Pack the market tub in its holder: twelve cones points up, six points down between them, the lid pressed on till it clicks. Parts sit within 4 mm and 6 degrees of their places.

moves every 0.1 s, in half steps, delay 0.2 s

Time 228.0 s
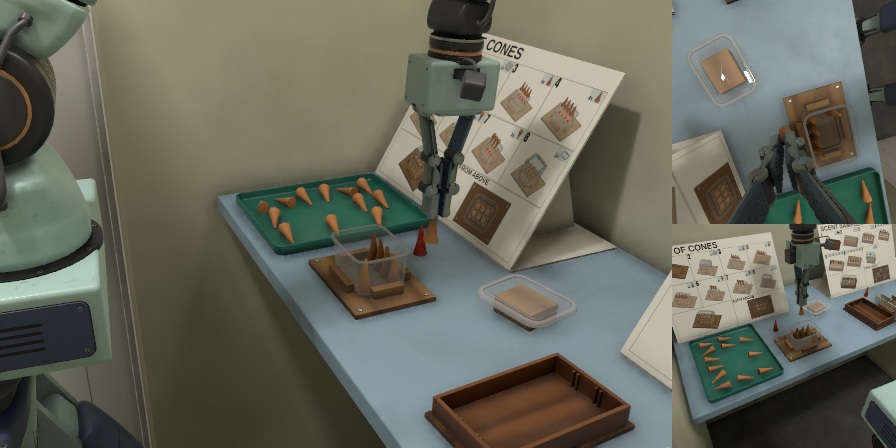C526 R534597459494600496408493461004e477474420

R447504494
R468512497498498505500
R485510500
hold
hold
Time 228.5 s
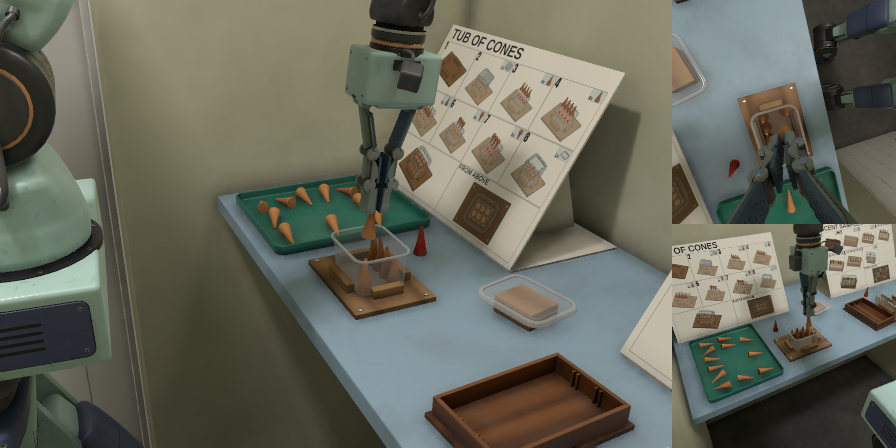C526 R513594457488599493410486460004e469469418

hold
R499510498
R497524499
R497538497
R495548498
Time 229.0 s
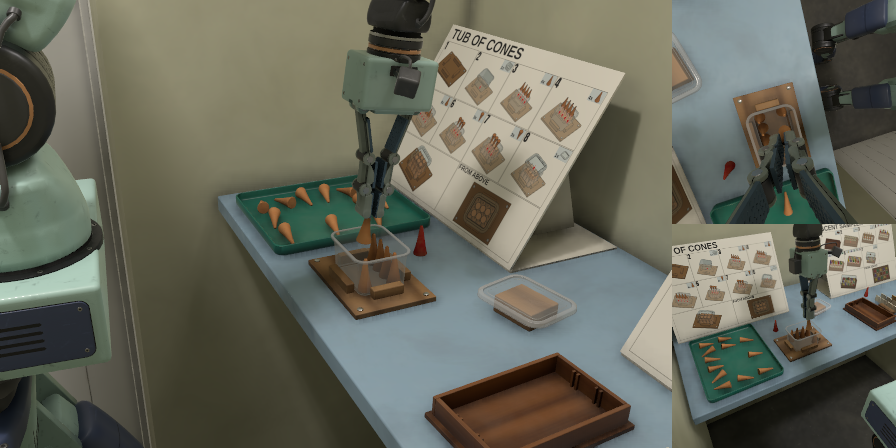C526 R512596457487599493410485459004e469469418

R494548496
R495540498502500499500
R497528497
R497516499
R500508500
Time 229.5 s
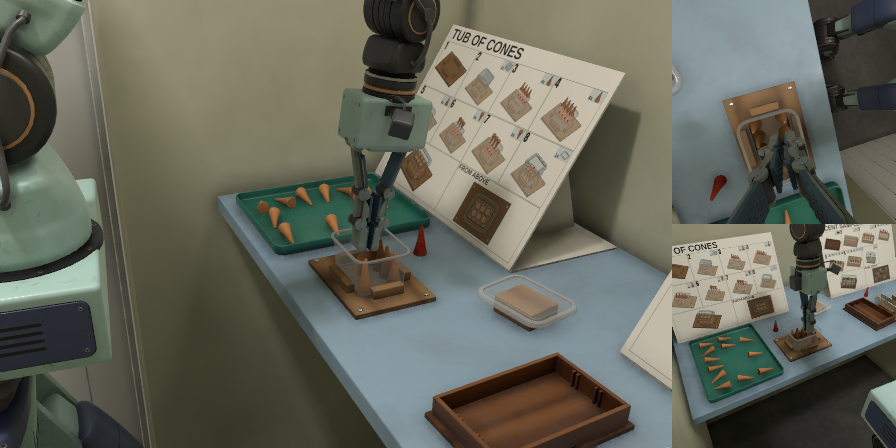C526 R511608457487599494410485459004e475473421

R500502500
hold
hold
R500500500500500500504
hold
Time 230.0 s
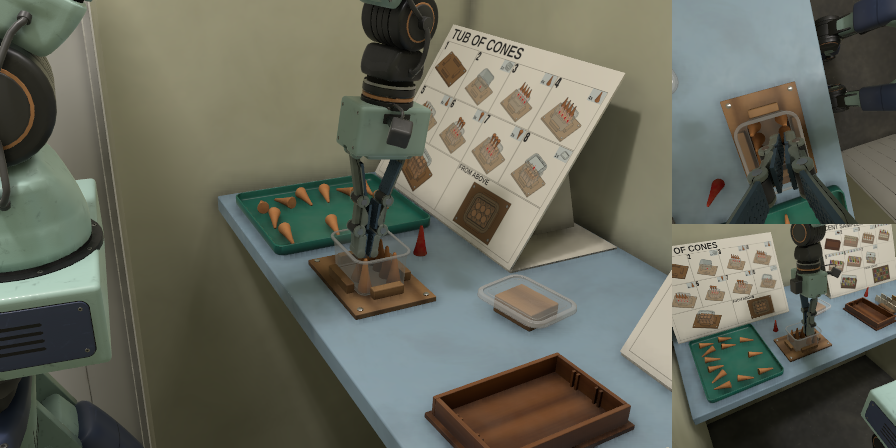C526 R511609456487599494410486459004e476474421

hold
hold
R500498500
R500484500
R497468503
R484462523502504499500
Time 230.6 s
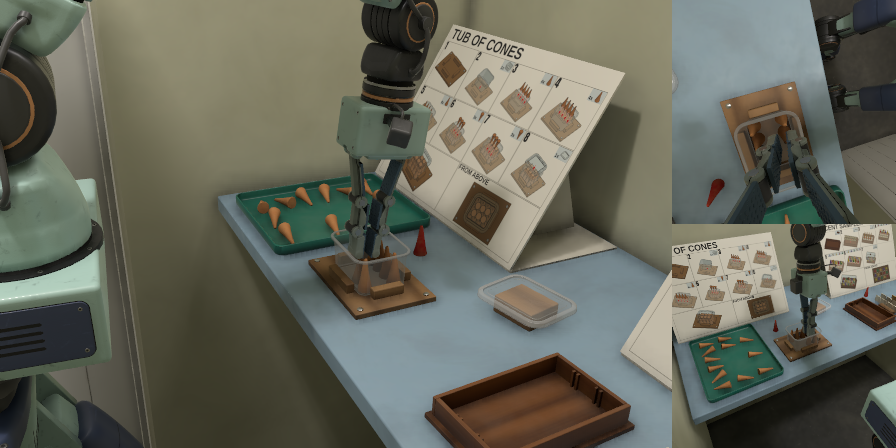C526 R511609456487599494410486459010e476474421

R470466545504510498500
R455480565505512498500
R445494576507514497500
R441504582509516496500
R441508582509516496500
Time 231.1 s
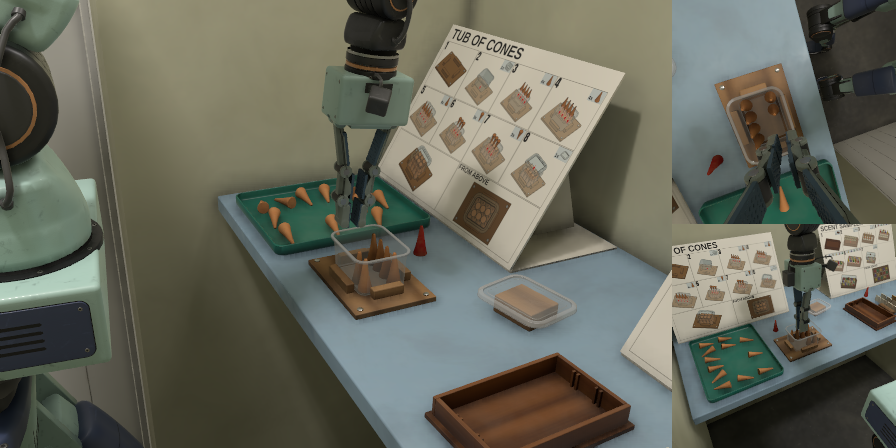C526 R506601463488599496408488463010e469470421

R443510581509516496500
R443512581509516496500
R442514579509516496500
R445514576509514496500
R452514568509512496500
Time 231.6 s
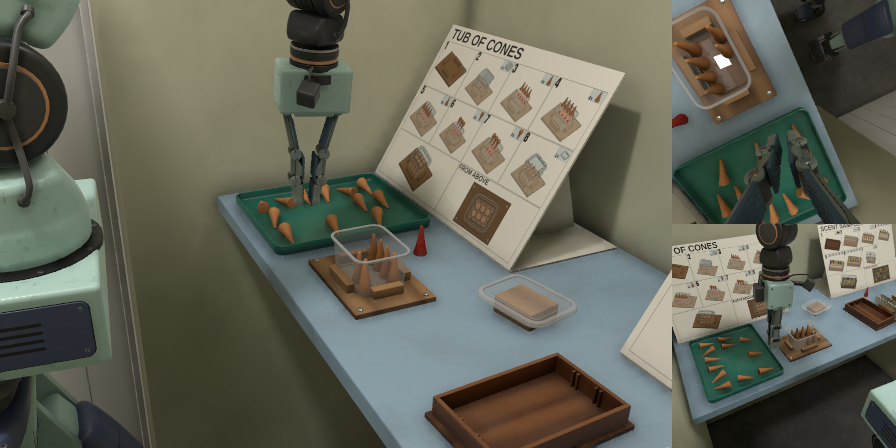C526 R489603487493600506403495478010e463470430

R460516556507512497500
R473518537505508498500
R484516523504504498500
R493510510
hold
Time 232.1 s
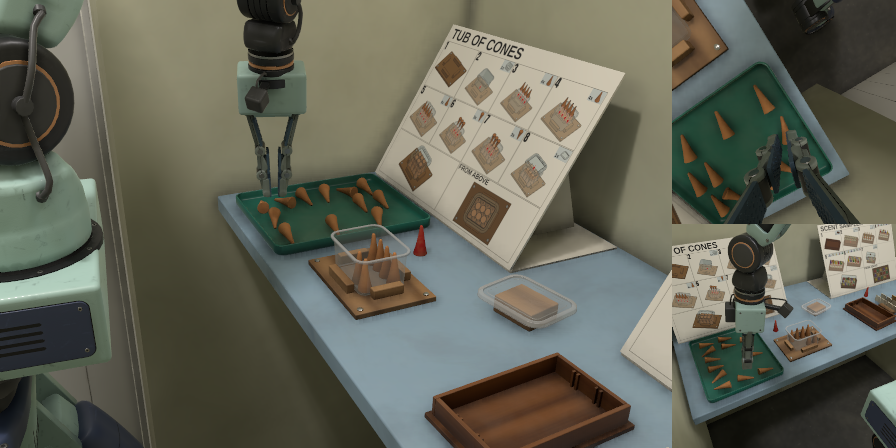C526 R477608504498599512401499489010e458472440

R500500500
hold
R500502500500500500508
R502508495
R504516489
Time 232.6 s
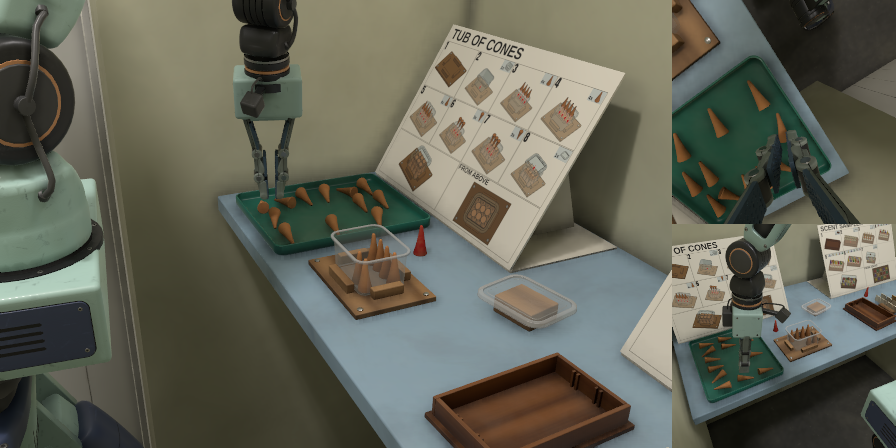C526 R476609505498599513401500489010e458472441

R508522488
R506528489
R503532492
R500532496
R500526500
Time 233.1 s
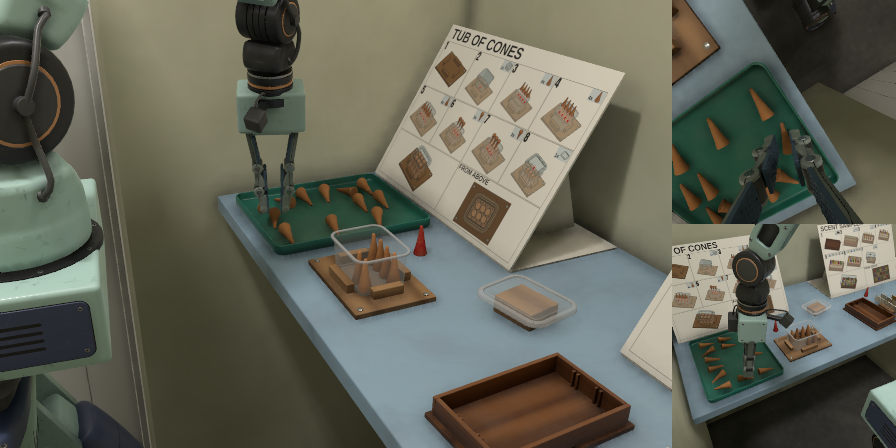C526 R477615503498599513401500490018e460474442

R500520500
R501510502
hold
hold
R499500498500500500491
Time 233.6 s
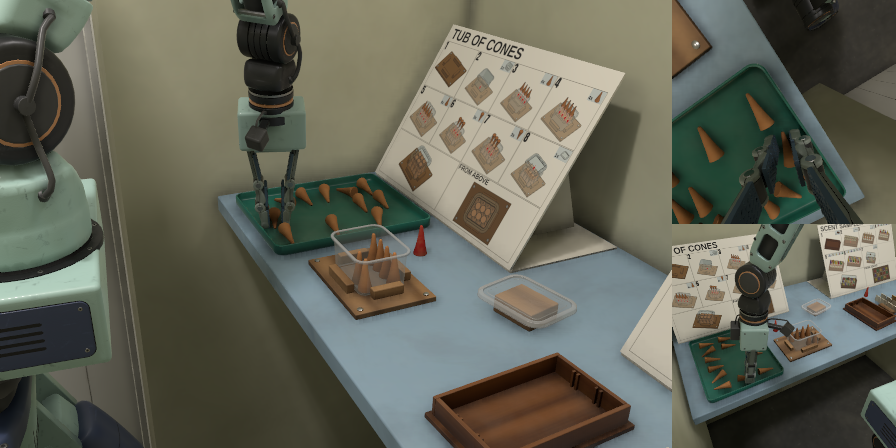C526 R477620502498599513401500489018e462477446

hold
R500500500
hold
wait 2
R500498500
R502484499
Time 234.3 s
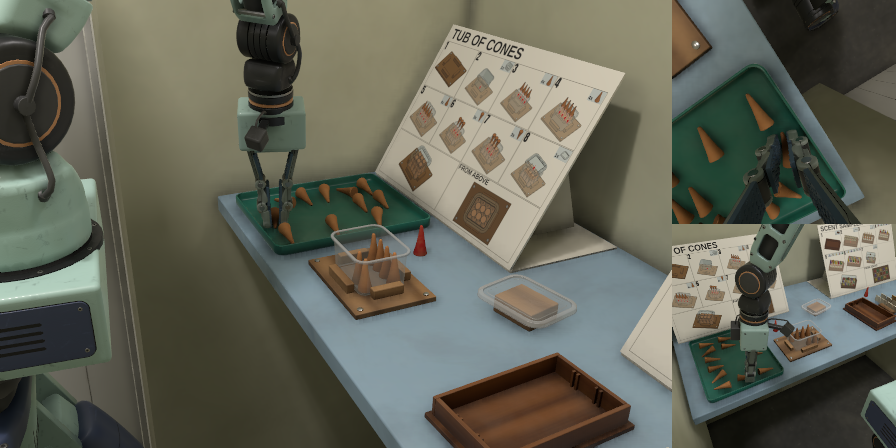C526 R477620502498599513401500489011e462477446

R505468498497500499500e483484488
R524454489486496498500e478484495
R544448480472494497500
R565450470463492497500
R577456462458492495500
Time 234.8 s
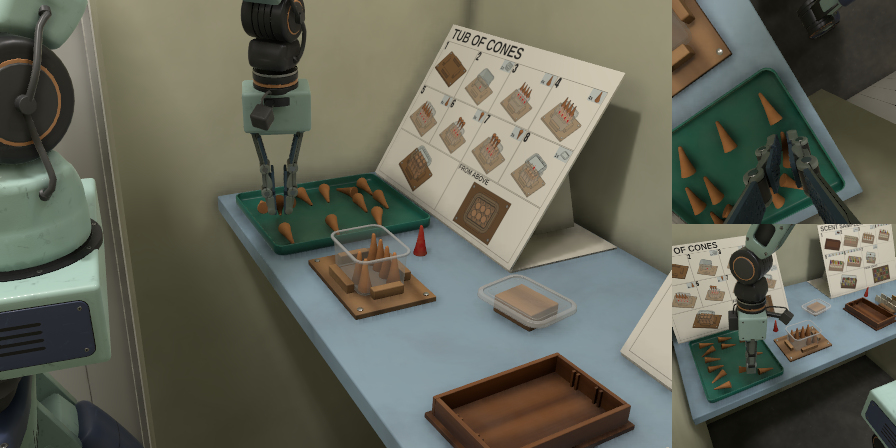C526 R480612501499600506401500488011e459475444

R584464457456492491500
R587472456455490492500
R591480454455490492500
R593486453456490490500
R590492452457490487500
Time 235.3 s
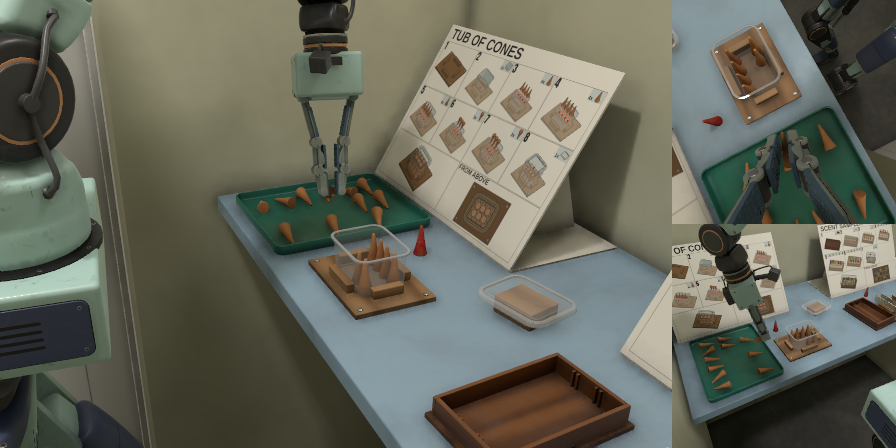C526 R502602490505595469402499480011e461480450

R588496453457490487500
R590502452457490489500
R589508450459490488500
R589516450458490486500
R586522452458490484500
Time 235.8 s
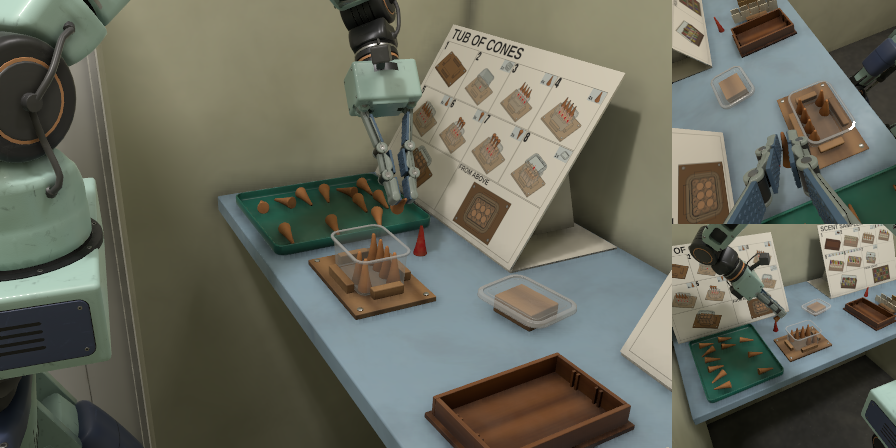C526 R526600478518575436404499472011e468496462

R582532454460490485500
R575538457465490485500
R561546465470490487500
R542548476475492489500
R523542487486496493500
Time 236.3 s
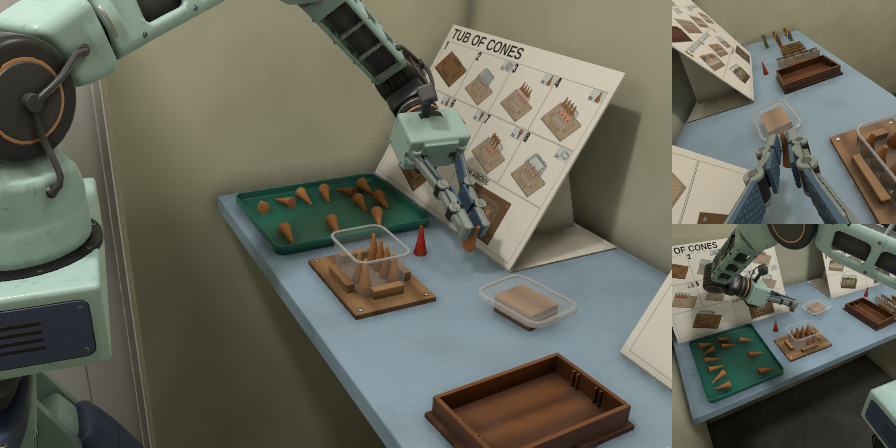C526 R547607466531545416406500465011e475521472

R509534496494496496500
R502520499499498498500
R500514500
hold
hold
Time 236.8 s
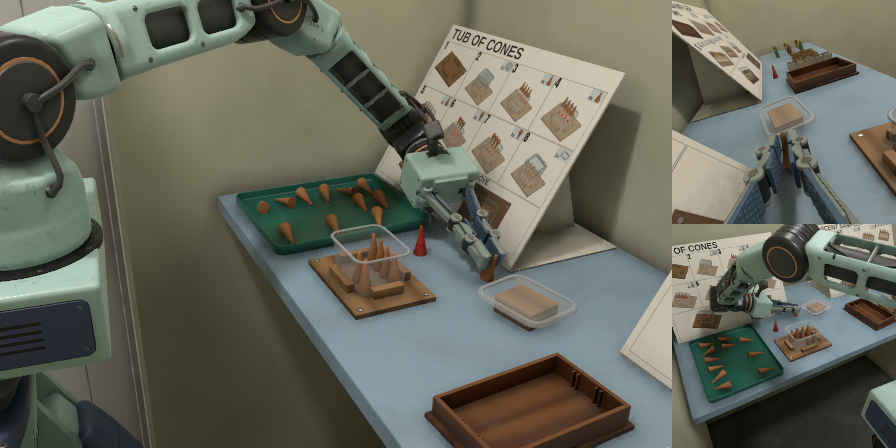C526 R551616463535536413407500462011e477537474

R500504500500500500511
hold
hold
hold
R500500500503500501500
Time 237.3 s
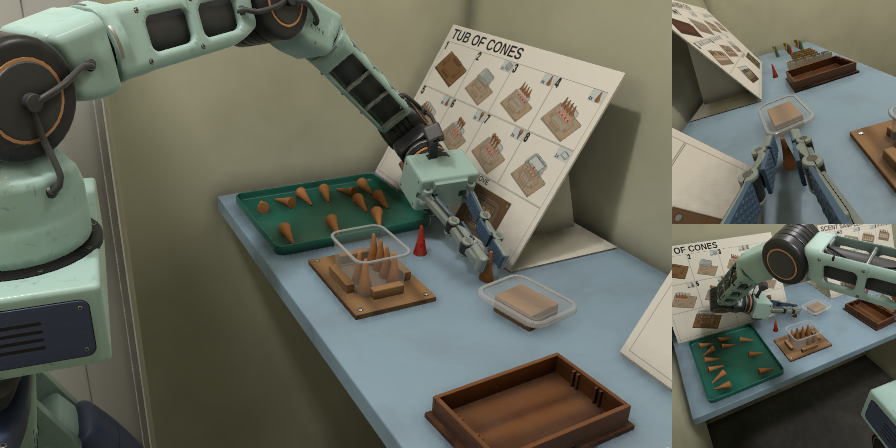C526 R551617463535535413407500462022e477538474

R500498500511500506500
R500494500522500510500
R500490500534500513500
R498492501545500517500
R500490500551500521500
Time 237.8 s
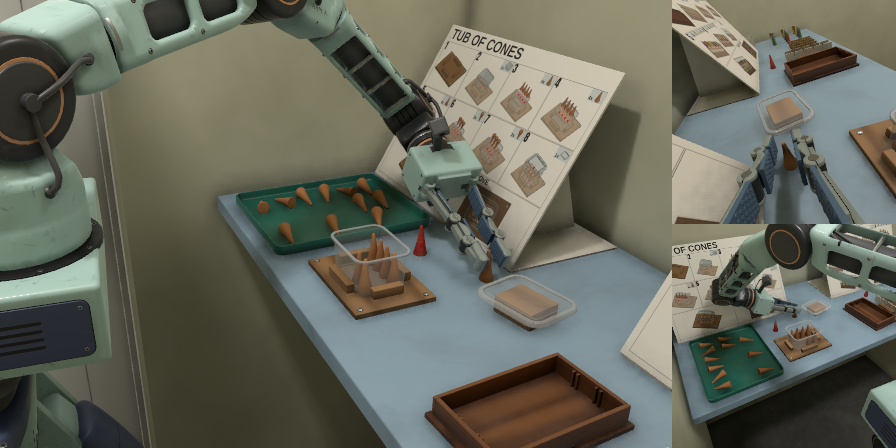C526 R552616463533547418407500462022e478531472

R500490500552500522500
R500490500552500522500
R499492498551502521500
R501492497551502521500
R503492497549500521500
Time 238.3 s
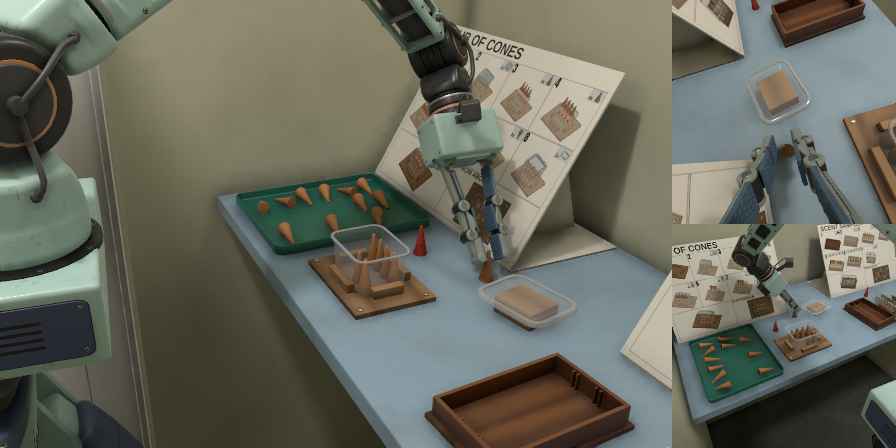C526 R552614463521583449407500462022e483503455

R503494497549500520500
R503496497546500519500
R503498497538500516500
R501500497527500512500
R500502500514500507500
